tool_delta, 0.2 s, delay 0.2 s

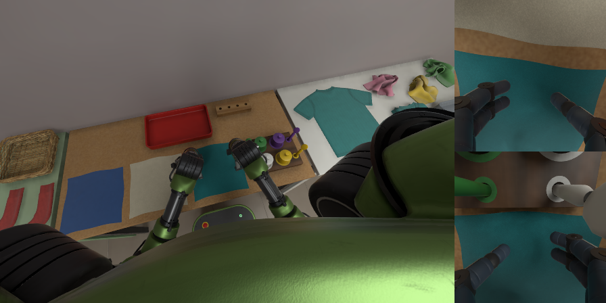R 42 738 296, 0 100 0, 31 0 -95, 51, tips 0 -35 145, 12 33 146, -12 34 146. L -140 739 252, 0 100 0, -26 0 97, 51, tips 0 35 146, 12 -34 147, -12 -34 147. Base. Camera 795, 0 91 42, 100 0 0

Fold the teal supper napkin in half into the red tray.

R500501530500500499501t500500500i500500500m500500500 L499499530500500499501i500501500m500500500 B500500500
